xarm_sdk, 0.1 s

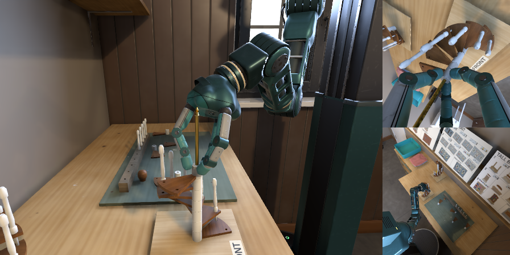R 451 432 168, 29 42 -86, -96 14 -26, 15, tips 0 -15 152, 13 8 151, -14 8 153. Base. Camera 473 779 337, -3 -96 -28, -100 3 -1
arm.set_servo_cartesian([451.4, 432.4, 167.9, -163.4, 26.1, -91.0])
arm.set_gripper_position(85)
arm.move_thumb(0.0, -15.4, 152.3)
arm.move_index(13.5, 7.8, 151.4)
arm.move_middle(-14.0, 8.1, 152.8)
base.move(0.0, 0.0, 0.0)

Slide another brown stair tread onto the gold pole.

arm.set_servo_cartesian([452.2, 431.4, 166.8, -163.5, 26.1, -91.0])
arm.set_gripper_position(1)
arm.move_thumb(0.0, -12.8, 151.6)
arm.move_index(10.0, 6.3, 150.9)
arm.move_middle(-9.0, 6.6, 150.8)
